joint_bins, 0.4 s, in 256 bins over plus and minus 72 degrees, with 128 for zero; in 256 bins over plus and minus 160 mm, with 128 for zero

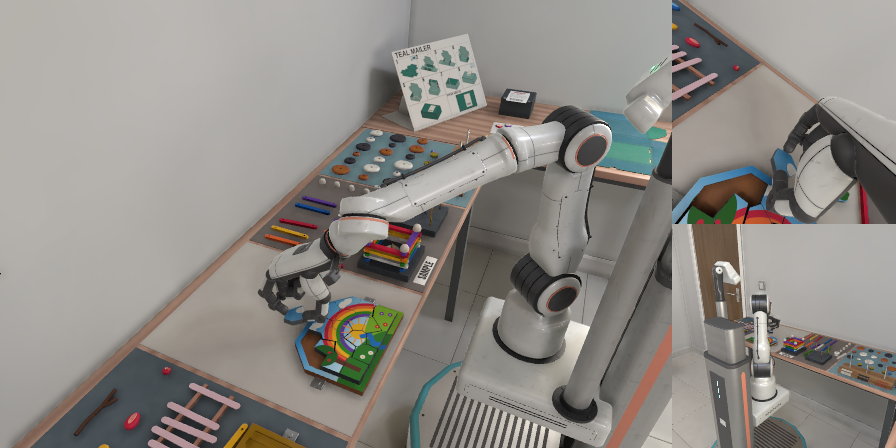R joints -43 -1 110 -43 51 43, 505 347 42, -1 5 -100, 100 8 -1, 18, tips 24 39 155, 24 93 157, 9 64 90, -15 60 80, -31 59 72. Torso joints 255. Camera 87 960 787, 38 -73 -57, -89 -46 -1

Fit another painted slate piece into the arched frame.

134 124 131 165 115 74 5 128 128 128 128 128 128 128 128 128 128 128 128 128 128 128 128
